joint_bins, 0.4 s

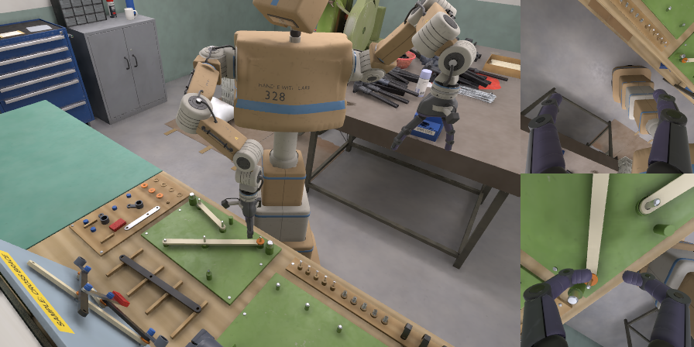R joints 83 12 -112 79 -65 -3 -27, 401 -155 63, 1 0 -100, -100 -9 -1, 39, tips 0 -28 130, 0 27 131. L joints 142 14 -146 71 -75 58 -141, 446 311 434, 0 0 -100, 0 -100 0, 126, tips 0 75 146, 0 -74 147. Torso joints 596. Base. Camera 1171 -162 900, -79 4 -61, 3 100 3

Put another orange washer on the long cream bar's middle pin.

131 192 125 204 129 101 132 78 128 128 128 128 128 128 128 128 128 128 128 128 128 255 128 128 128 128 128 128 128 128 128 128
